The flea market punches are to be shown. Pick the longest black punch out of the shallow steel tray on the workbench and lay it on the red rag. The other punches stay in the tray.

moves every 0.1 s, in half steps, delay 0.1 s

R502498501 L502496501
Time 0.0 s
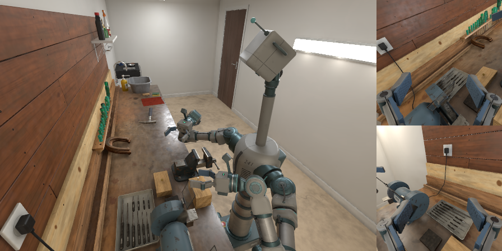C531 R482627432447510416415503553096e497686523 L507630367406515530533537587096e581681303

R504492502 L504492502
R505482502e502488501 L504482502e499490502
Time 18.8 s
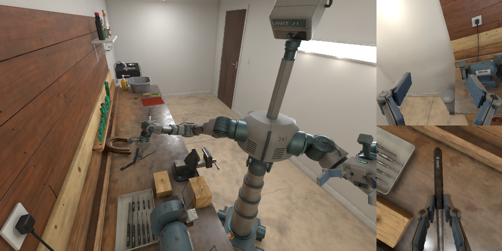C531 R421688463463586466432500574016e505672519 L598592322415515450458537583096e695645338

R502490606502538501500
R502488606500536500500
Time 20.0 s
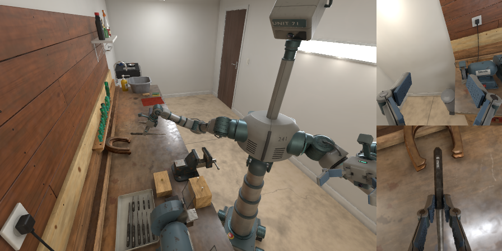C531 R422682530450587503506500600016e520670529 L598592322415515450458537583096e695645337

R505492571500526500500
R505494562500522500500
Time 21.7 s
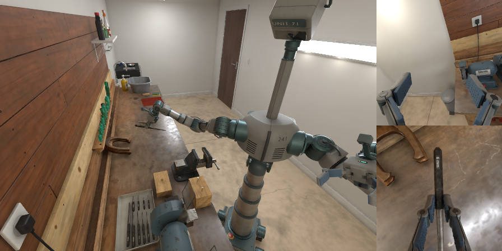C531 R422682547452587514527500596016e519668531 L598592322415515450458537583096e695645338

B491492499
B487487498
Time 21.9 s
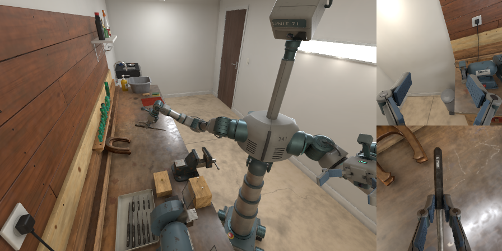C531 R422681548452587514527499596016e519668533 L598593322415515450458537583096e694645339

B483482497
B479478496
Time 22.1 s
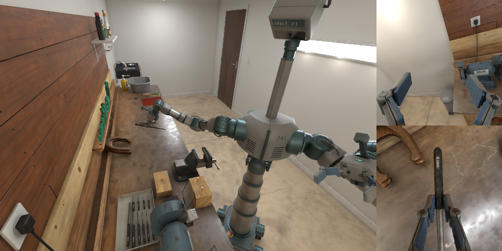C531 R421681553452587514528499596016e517668538 L597593327415515450458537583096e692645344

B474475496
B471472496
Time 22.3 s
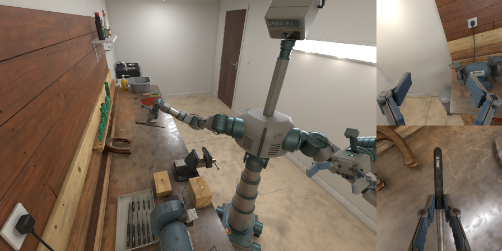C531 R419681561452587514528500596016e515668545 L593593333414515451459537583096e688645350

B468468495
B465465494
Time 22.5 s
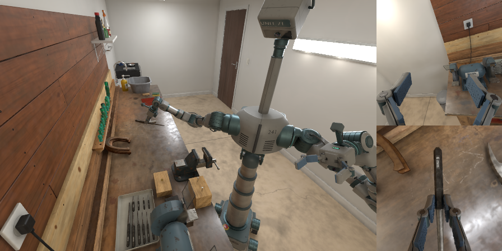C531 R417681571453587515529500596016e512668555 L589593342414515451459537583096e684645359

B461463494
B458460493
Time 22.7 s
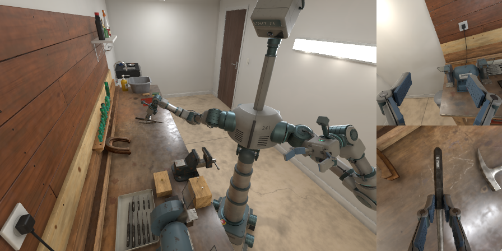C531 R414681583453587515530500595016e510668567 L584593353414515452460537584096e679645369

B456457493
B453454493
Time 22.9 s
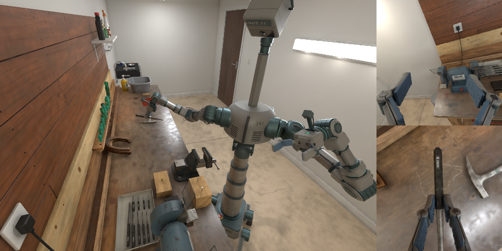C531 R411681597453587516531500595016e506668581 L579593365413515453461537584096e674645381

B451453492
B450451492
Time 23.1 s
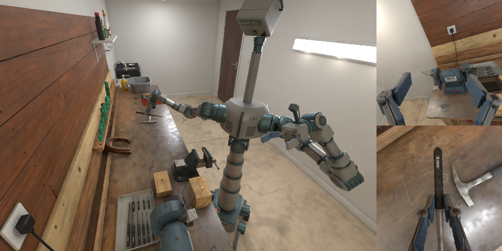C531 R408681613453587516532500595016e503668596 L573593379413515454462537585096e668645394

B450450492
B448449492
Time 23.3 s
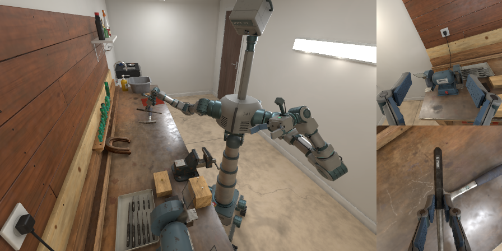C531 R404681630453587516533500594016e499668611 L566592394412515455463537585096e662645407

B447449491
B446448491
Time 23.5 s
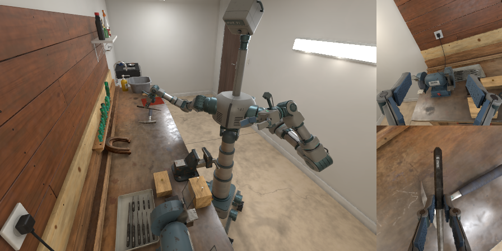C531 R401682647454587517534500594016e496668628 L560593409412515456464537586096e656645422

B447448491
B448449492
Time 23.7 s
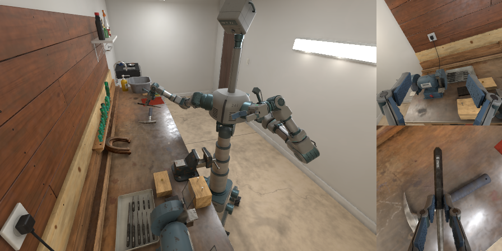C531 R398682666454587518535500594016e493668645 L554592426411515457465537586096e650645436

B450451492
B450451492
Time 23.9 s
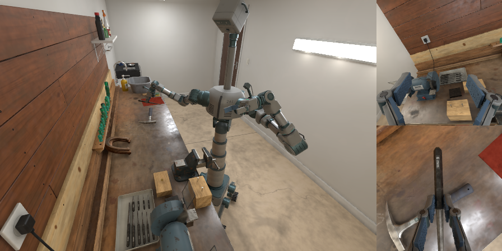C531 R395682683454587518537500593016e490668660 L548592442410515458466537586096e645645450

B452453492
B453454492
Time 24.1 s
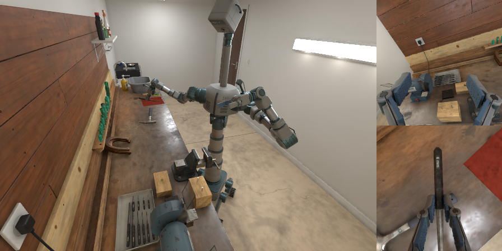C531 R393682699454587519538500593016e487668676 L543592456410515459467537587096e640645464

B456457493
B459460494
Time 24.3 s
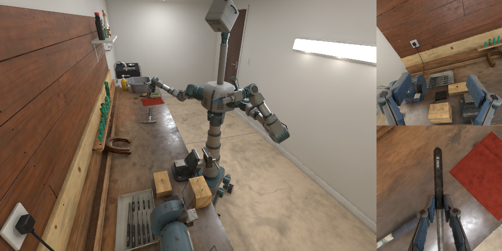C531 R391682715455587519539500592016e485668690 L538592470409515460468537587096e635645476

B461462494
B464465494
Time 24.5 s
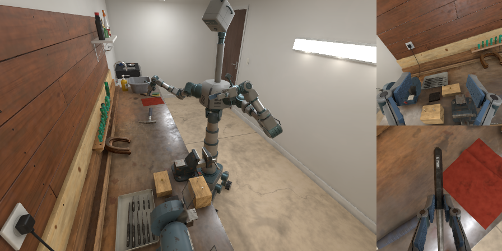C531 R389682729455587520540500592016e484668702 L534592483409515461469537587096e632645487

B467468495
B471472495
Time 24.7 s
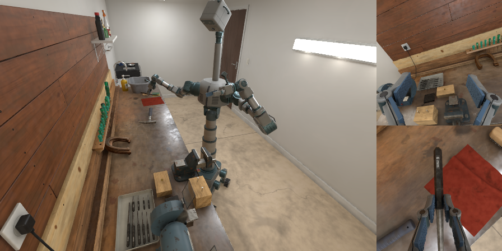C531 R388682741455587520540500591016e482668713 L531592493409515462470537588096e629645497

B475476496
B479479496
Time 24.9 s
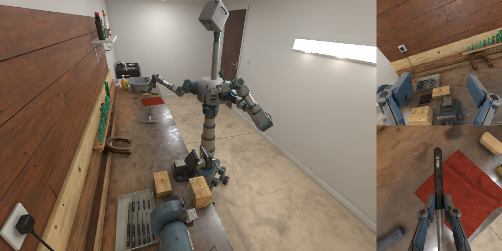C531 R387682751455587520541500591016e481668721 L528592502409515463470537588096e627645504

B483483497
B488487498
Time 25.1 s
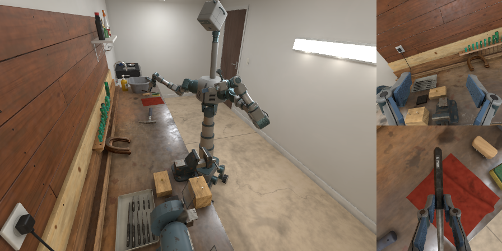C531 R387682757455587521542500591016e481668727 L526592508408515463471537588096e625645509

B491491499
hold
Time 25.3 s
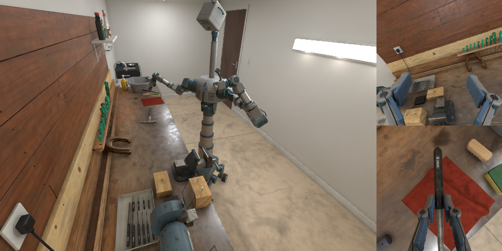C531 R386682761455587521542500591016e480668730 L525592511408515463471537588096e624645512

hold
hold
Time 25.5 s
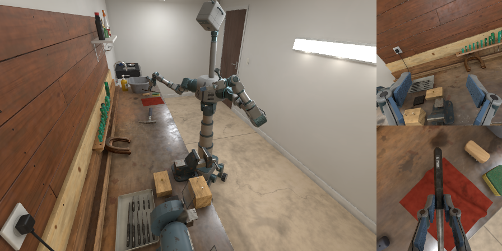C531 R386682762455587521542500591016e480668730 L525592513408515463471538588096e624645512

hold
hold
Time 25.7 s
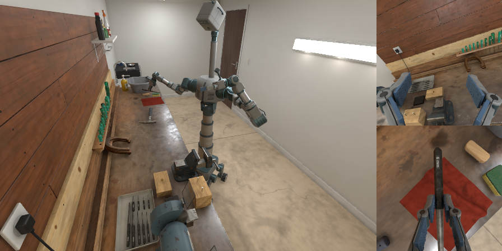C531 R387681761455587521542500591016e480668730 L525593511408515463471537588096e624645512

hold
hold
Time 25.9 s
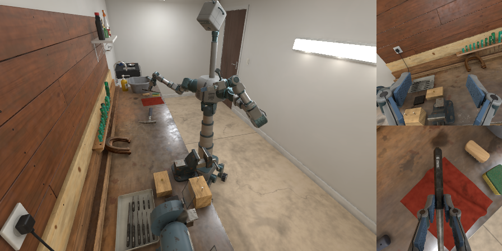C531 R387681761455587521542500591016e480668730 L526592511408515463471537588096e624645512

hold
hold
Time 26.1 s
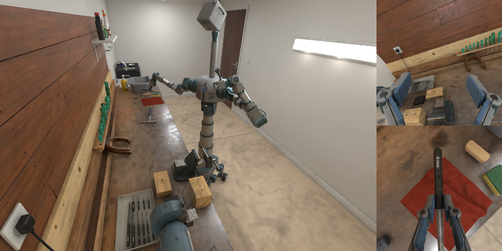C531 R386682761455587521542500591016e480668730 L525592512408515463471537588096e623645512

hold
R504498500
